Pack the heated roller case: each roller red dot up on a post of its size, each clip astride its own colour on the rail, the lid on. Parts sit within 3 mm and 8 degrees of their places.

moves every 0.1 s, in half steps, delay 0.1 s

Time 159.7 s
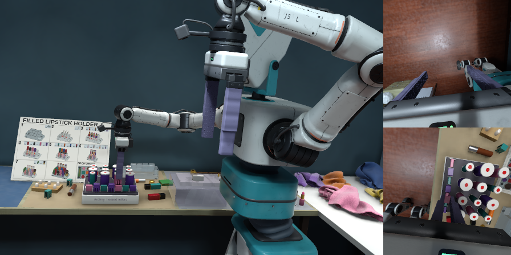C511 R437629614499600499478501597017e500572654 L515542427500600500480500598128e588494427

R500520500
R498526500
R500530500
R500530500500500500510
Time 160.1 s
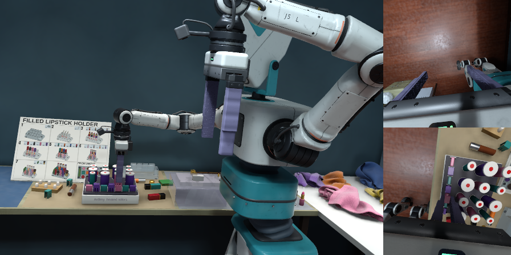C511 R437633614500600500478500597017e500573654 L515543427500600500480500598128e588494427

R500522500500500500508
R500510500
R500506500
hold
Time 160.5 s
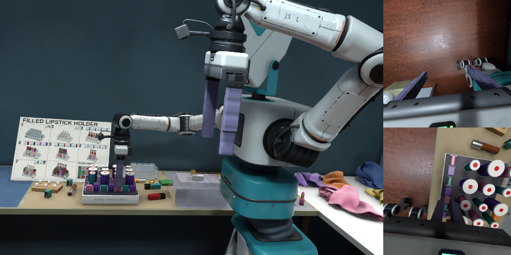C511 R437637614500600500478500597018e501575654 L515542427500600500480500598128e588494427

hold
hold
hold
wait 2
R500478500
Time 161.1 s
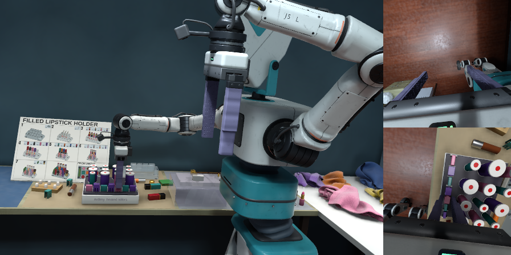C511 R437638614500600500478500597025e501575654 L515542427500600500480500598128e588494427

R502456500498500500500
R500444500
R500442500500500500517
R500456500
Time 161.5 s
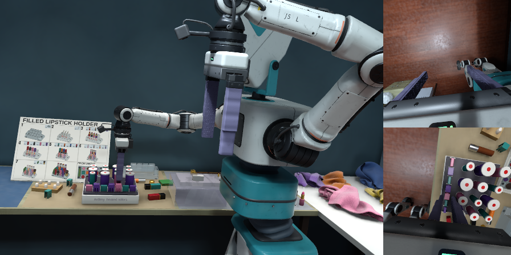C511 R437628614499600499478501597025e500573654 L515542427500600500480500598128e588494427

R502474500
R500488500
hold
R500500500
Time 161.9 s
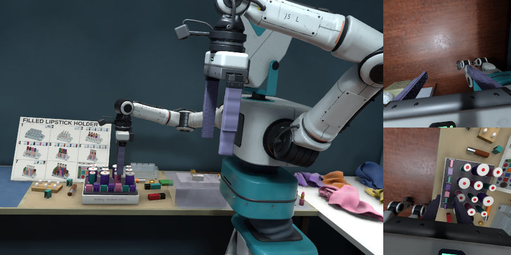C511 R437623614500600500478500597042e499571654 L515542427500600500480500598128e588494427

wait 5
R498500500
hold
hold
hold
Re498488502
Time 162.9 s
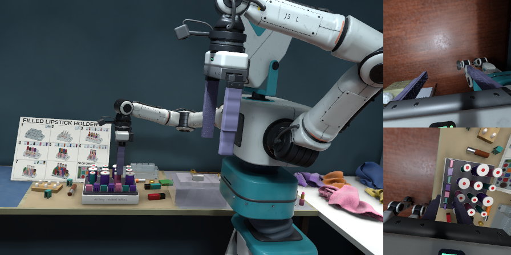C511 R437623614500600500478500597042e499571654 L515542427500600500480500598128e588494427

Re500474508
R500500500e500466510
Re500462510
Re500466508
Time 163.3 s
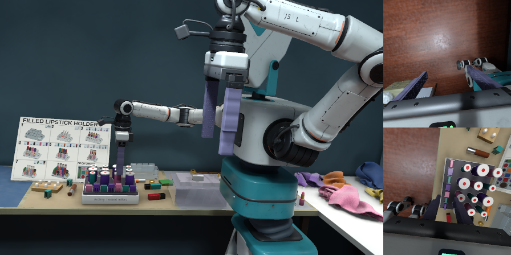C511 R437623614500600500478500597042e499566655 L515543427500600500480500598128e588494427

Re500470506
Re502470506
Re500470504
Re498470502
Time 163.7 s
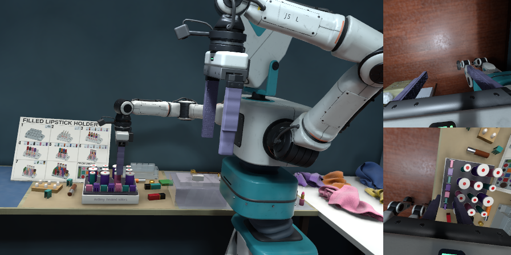C511 R437623614500600500478500597042e499559657 L515542427500600500480500598128e588494427

Re498468502
Re500472502
Re498472500 Le500498500
Re498470498 Le502500500
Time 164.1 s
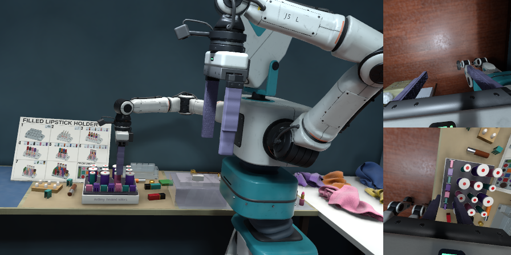C511 R437623614500600500478500597042e499552657 L515542427500600500480500598128e588494427

hold
hold
hold
B503500500
B512500501
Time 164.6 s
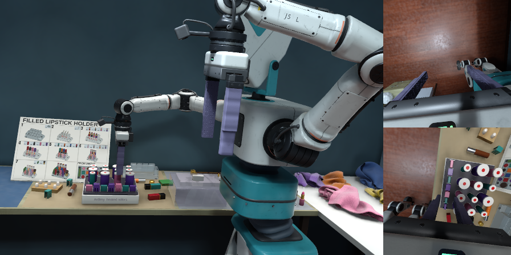C511 R437623614500600500478500597042e498548657 L515542427500600500480500598128e588494427

B526500502
R496504500 B540500502
B550500502
B555500503
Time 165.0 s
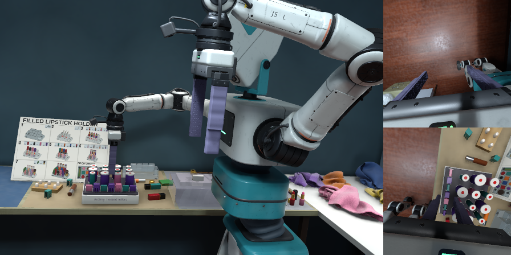C511 R426623611499600499477500597042e488548655 L506542424499600500480500598128e578494425

B555500503
B550500503
B540500502
B527500501
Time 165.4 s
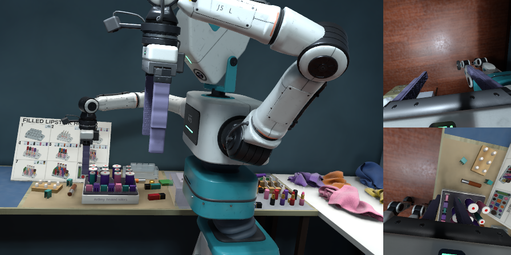C511 R402623605500600500476500597042e463548649 L482543419500600500479500598128e556494420

B512500501
hold
hold
hold
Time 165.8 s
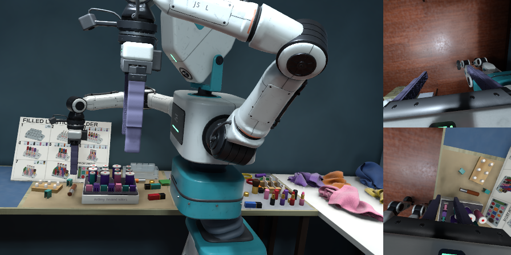C511 R394623603500600500476500597042e455548647 L476543417500600500479500598128e548494419

hold
hold
hold
R488506504500488500500
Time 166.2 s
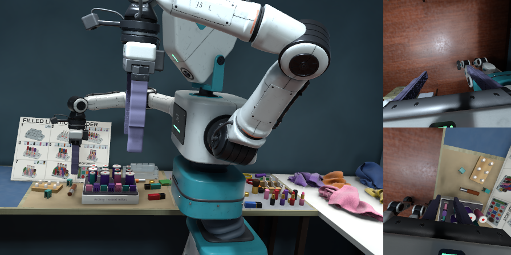C511 R395623603500600500476500597042e456549647 L476543417500600500479500598128e549494419

R474514507500472500500
R460520509500458500500
R450524511500450502500
R444528512500444502500
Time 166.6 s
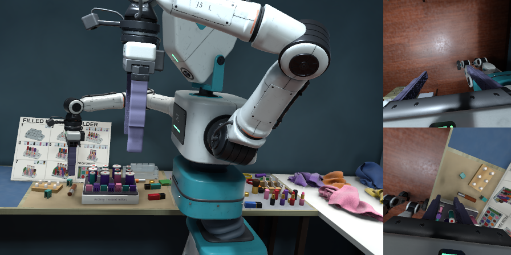C511 R389626605500600499458501591042e453549645 L476542417500600500479500598128e549494419

R442532514502440502500
R440536512502438504500
R442540512500440504500
R450540513500446502500e465514457
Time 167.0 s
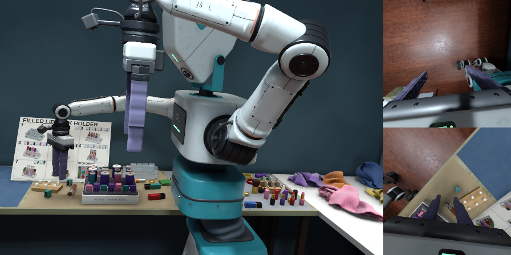C511 R376633607499600499422500563042e445553637 L476542417500600500479500598128e549494419

R458536511502456502500
R468524505502470504500
R482514503500482502500
R492506502
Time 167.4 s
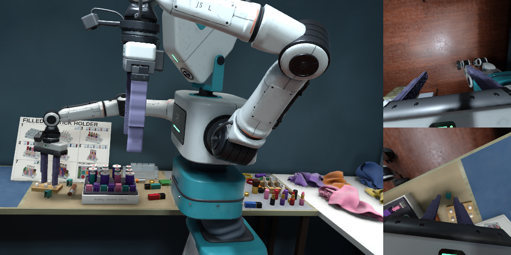C511 R367640609499600499406499534042e439556628 L476543417500600500479500598128e549494419

hold
hold
hold
hold
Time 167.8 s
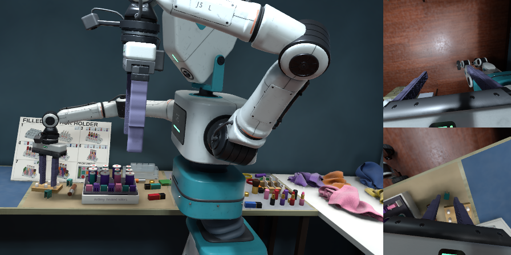C511 R366641609499600499405499531042e438557627 L476542417500600500479500598128e549494419

hold
hold
hold
R502500502
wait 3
R500518500502500498500
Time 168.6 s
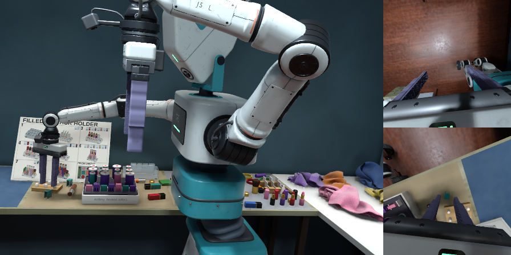C511 R366641610499600499405499531042e439557628 L476542417500600500479500598128e549494419

R502534500
R502536500502500498500
R500526502502502500460
R500516500500500500460
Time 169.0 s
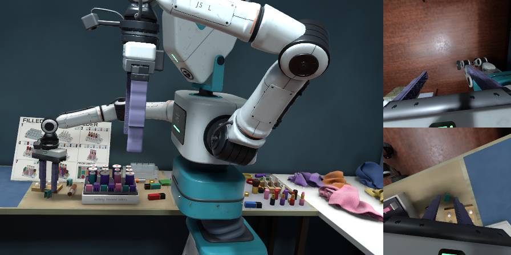C511 R367648610500600500405500531042e438560625 L476542417500600500479500598128e549494419

R500510500500500500460
hold
hold
R500500500500500500479
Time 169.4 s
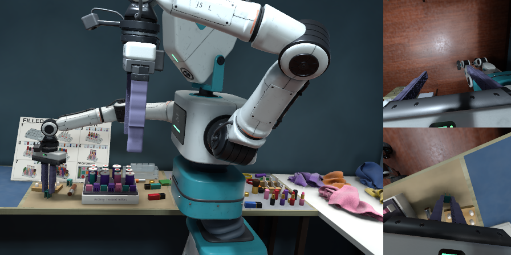C511 R367649610500600500405500532017e437561625 L476542417500600500479500598128e549494419

hold
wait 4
R502474500
R506448500500502502500
R526428503500510502500
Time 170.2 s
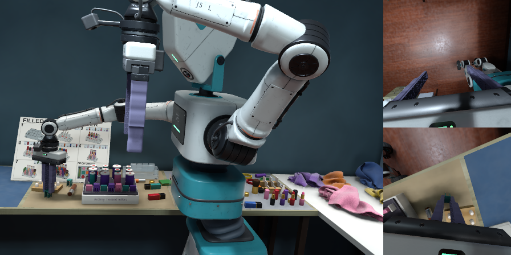C511 R367647610500600501405500531017e438560626 L476543417500600500479500598128e549494419

R554422504500520500500
R578426506498528498500e558460574
R596436507498536498500e568468576
R606444507498540498500e576480568
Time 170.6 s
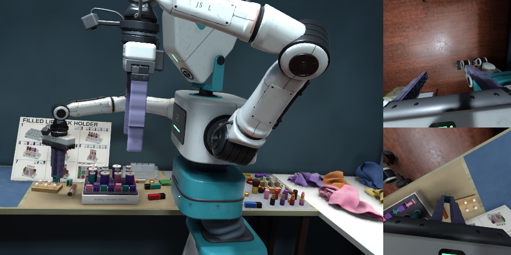C511 R377631611498600501410498544017e447552639 L476542417500600500479500598128e549494419

R608446507498540496500e574486558
R608448507496540496500e579490552
R610454507496542496500
R614476507498544496500
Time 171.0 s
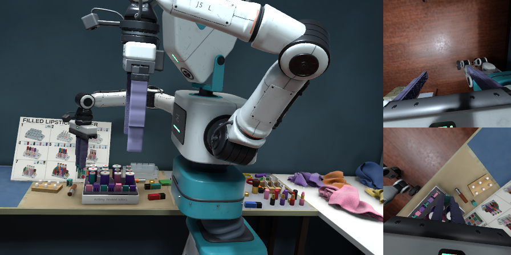C511 R400618612497600500428498569017e465548654 L476542417500600500479500598128e549494419

R616500509498544496500
R614524509498544498500
R610542507498542498500
R594546505498536496500
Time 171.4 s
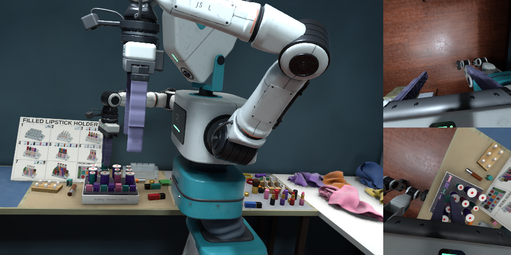C511 R425617614497600500455499589017e485550662 L476543417500600500479500598128e549494419

R576540502498528498500e568510506
R552528501498520498500
R530518501500512500500
R514522502
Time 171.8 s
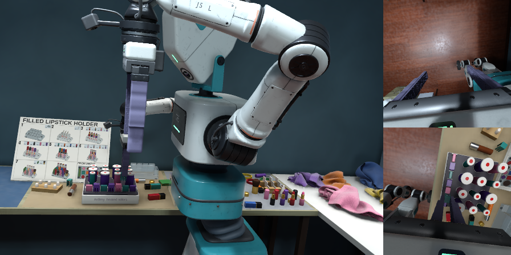C511 R442626615498600499476500597017e501552664 L476543417500600500479500598128e549494419

R504526502
R500516500
hold
R500500500
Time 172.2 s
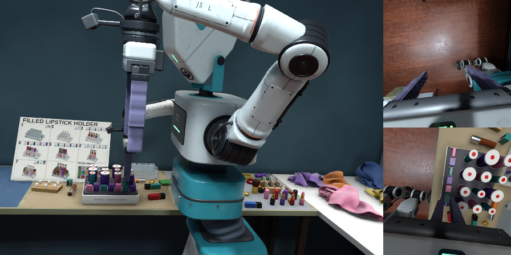C511 R444630616498600500478500597017e502552664 L476542417500600500479500598128e549494419

hold
hold
R500500500500500496500
R500502500500500494500
R500514500
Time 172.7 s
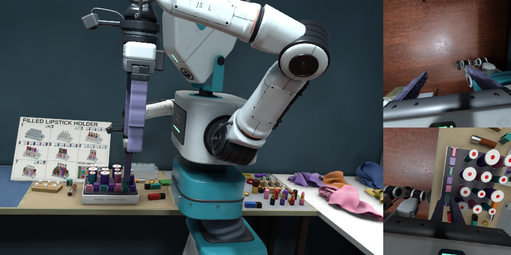C511 R444630616499600500478500597017e501552664 L476542417500600500479500598128e549494419

R500526500
R500530500
R500528500500500500510
R500520500500500500508
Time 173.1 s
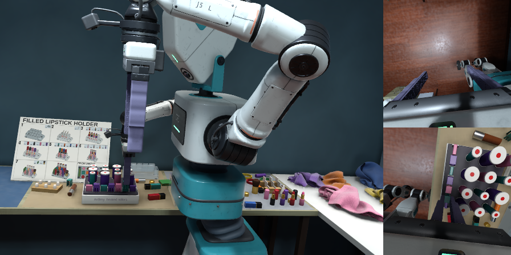C511 R444635615501600500477500597017e499552664 L476542417500600500479500598128e549494419

R500510500
hold
hold
R500500500
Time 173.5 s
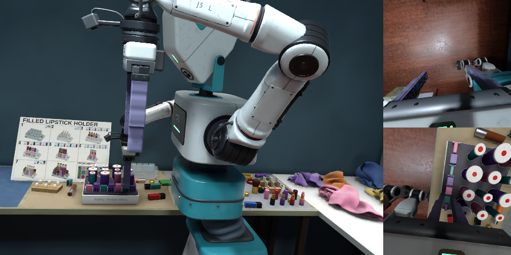C511 R444638616501600500477500597027e498552664 L476543417500600500479500598128e549494419

hold
hold
hold
R500476500
R500450502
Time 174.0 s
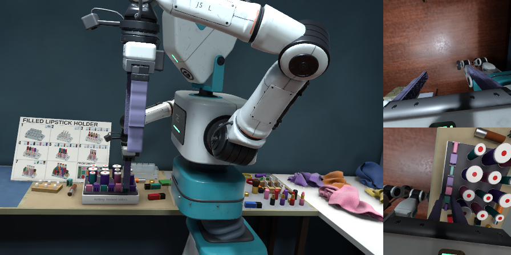C511 R444637616501600500477501597025e498552664 L476542417500600500479500598128e549494419

R498428510500502502500
R493420526500504502500e534510501
R482444560500508504500e540516499
R471476591498510508511
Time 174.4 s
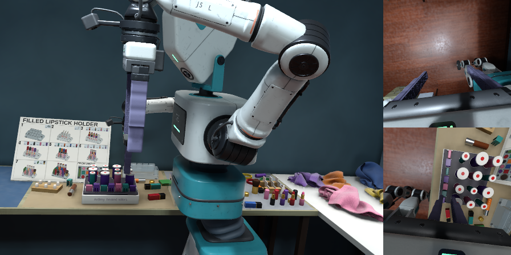C511 R443622620498600499479500598025e504552664 L476542417500600500479500598128e549494419

R469492607498512508500
R467496611500512510500
R465498611500512510500e522510497
R465496611502514510500
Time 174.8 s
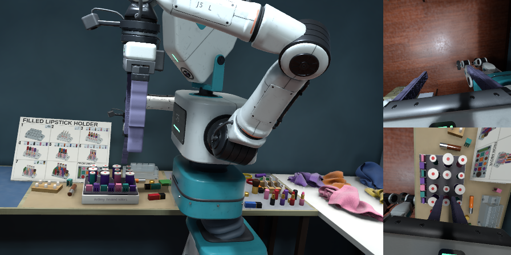C511 R436620643492600498488501599035e513554664 L476543417500600500479500598128e549494419

R467498611502514510500
R467502611502512510500
R465508611502512512500e486504502
R465512609502514512500e482508501
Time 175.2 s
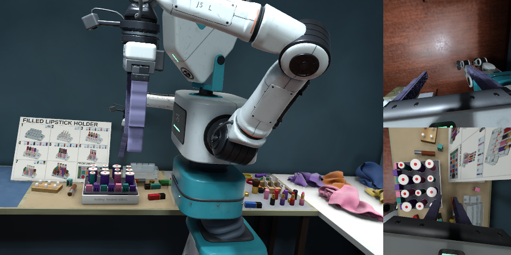C511 R428620668485599498498502600036e514554664 L476543417500600500479500598128e549494419

R465518609504514510500
R465522605504512510500
R471524591504510510500
R476522575504508508500
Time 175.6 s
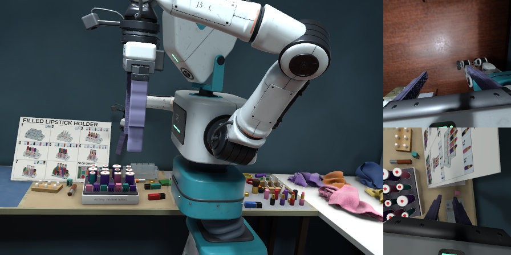C511 R421624691477597500507502600036e508555664 L476542417500600500479500598128e549494419

R482516554504506506500
R489510532
R494504514502502502500
R496500504
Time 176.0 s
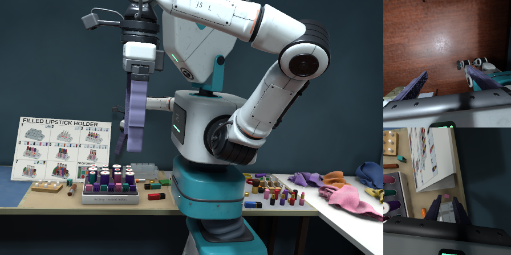C511 R418627701474596502511501599036e502554664 L476542417500600500479500598128e549494419

hold
hold
hold
R500536500500500498500
R498574498500498496500
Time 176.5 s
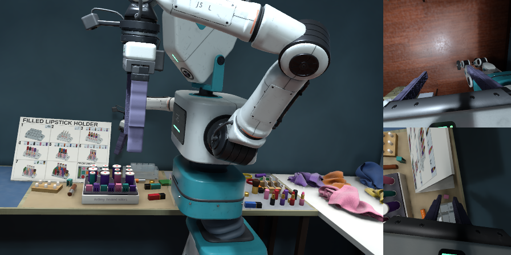C511 R418628701473596502511501599036e502554664 L476542417500600500479500598128e549494419

R496586500502496498500
R498580500
R502560500500500500500
R502542500500500500464
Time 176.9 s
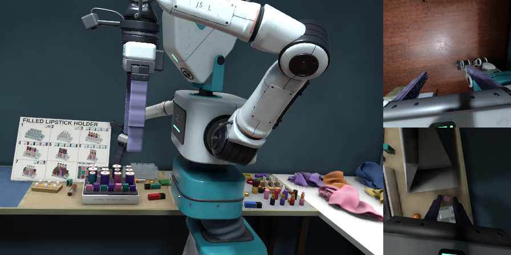C511 R417646701475597502509500600036e495554664 L476542417500600500479500598128e549494419

R500526500
R500512502
R502504500
hold
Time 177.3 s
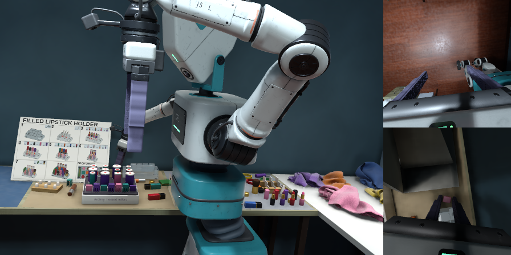C511 R417651701475597502509500600023e492554663 L476542417500600500479500598128e549494419

R500500500
hold
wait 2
R500476500
R502448496498498500500
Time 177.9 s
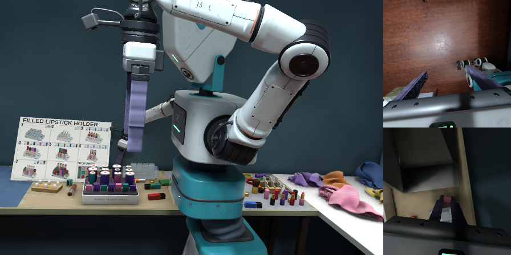C511 R417650701475597502509500600022e492554663 L476543417500600500479500598128e549494419

R514428486498486500500
R525420475500470500500
R537432463500454500500
R545454453500444500500
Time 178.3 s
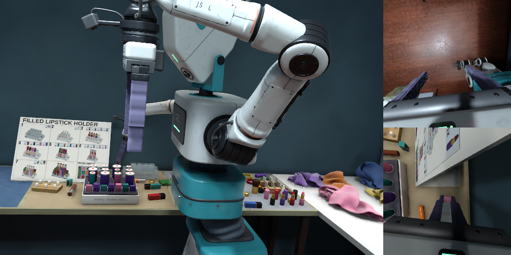C511 R421634697474597498493500600022e502554664 L476542417500600500479500598128e549494419

R548472447500440500500
R550482447498438500500e544510495
R550488447498438500500e536514495
R550490447500438500500
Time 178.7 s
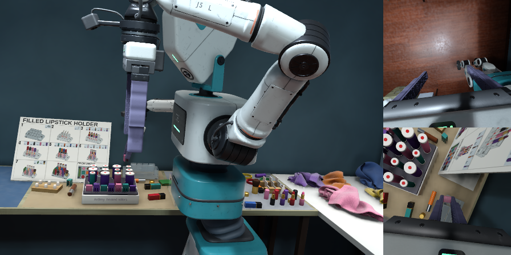C511 R432628686477597488450499586022e514555664 L476543417500600500479500598128e549494419

R550492447500438500500
R551494449498440498500
R551494449498440498500
R551496451500440500500
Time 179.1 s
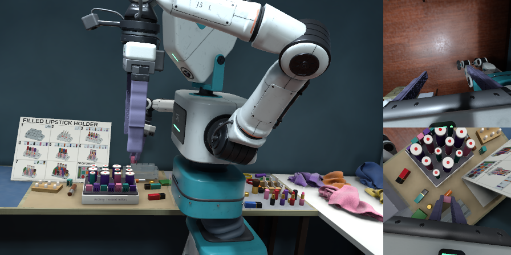C511 R443626675486597479416499554022e523556662 L476543417500600500479500598128e549494419

R551496451500440500500e530504491
R551498451498438500500e522506493
R549502453498438500500
R551506453500440500500
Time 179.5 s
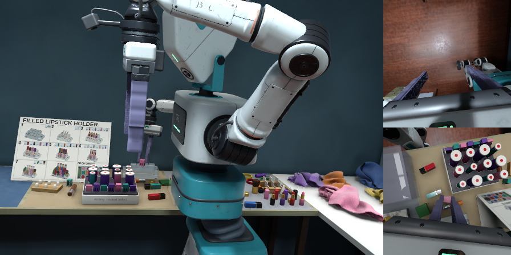C511 R455625664496597475400498509022e529556660 L476542417500600500479500598128e549494419

R551512453500440500500
R551524453500440500500e522500491
R549548453500440498500e518506493
R547568457500442500500
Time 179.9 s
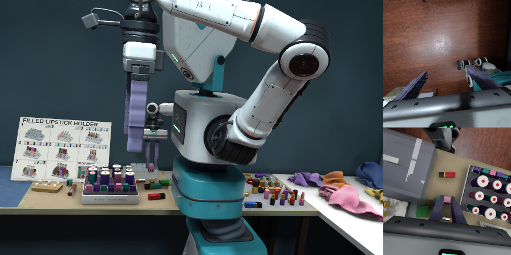C511 R466630654507597477407498463022e535555658 L476542417500600500479500598128e549494419

R539572465498452500500
R529564473500466500500
R516548484500480500500
R506530494e498510500
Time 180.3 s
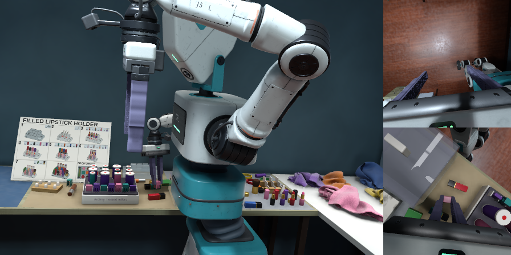C511 R474645646515597480424499435022e536555658 L476542417500600500479500598128e549494419

R500514500e500506500
Re500502500
hold
hold
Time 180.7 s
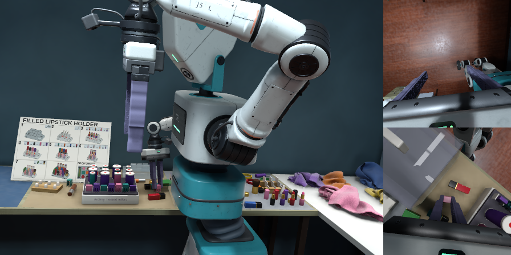C511 R475648646515597480425498434022e535556658 L476543417500600500479500598128e549494419

hold
R500508500502500498500
R502514500
R502512502
R500510502500498500510
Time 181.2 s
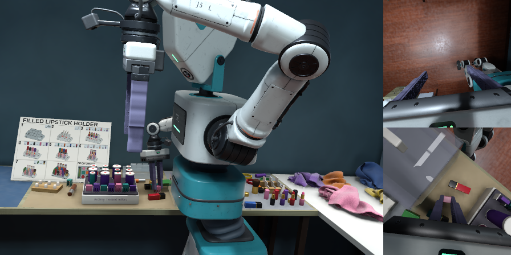C511 R475649646516597481425500434022e534556658 L476542417500600500479500598128e549494419

R500508500500498500508
R498506500
R498504500
hold
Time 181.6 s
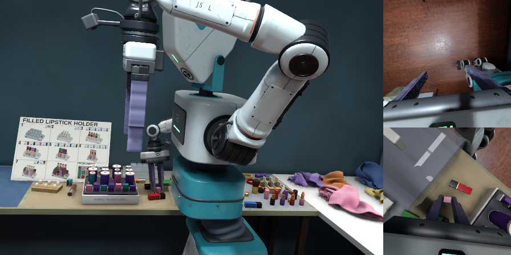C511 R475651646516597481426500433030e533557659 L476542417500600500479500598128e549494419

hold
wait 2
R502474500500502500500
R500448500498506502500
R500436498500524504500e543498481
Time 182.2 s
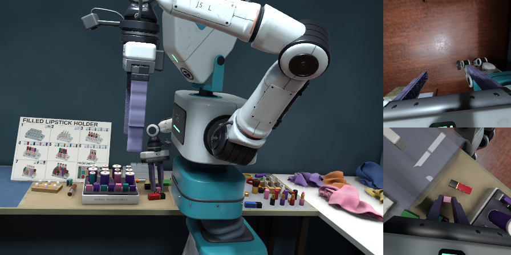C511 R475649646516597481425500434030e534556658 L476542417500600500479500598128e549494419

R500436498504544504500e551502475
R500450498508556504500e545498475
R498466498508560502500e541500477
R498474500508562502500
